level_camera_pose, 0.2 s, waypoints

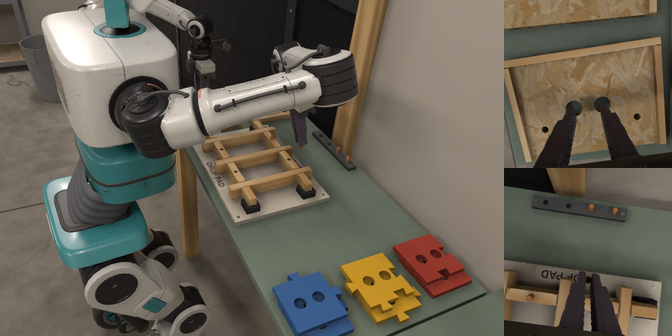R 170 621 964, 25 96 11, 40 0 -92, 8. L -134 674 1240, 0 100 0, 45 0 -89, 37. Base. Camera 707, 3 60 80, 100 -5 0
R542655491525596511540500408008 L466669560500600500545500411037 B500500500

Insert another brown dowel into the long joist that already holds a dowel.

R536656484524597510540500408000
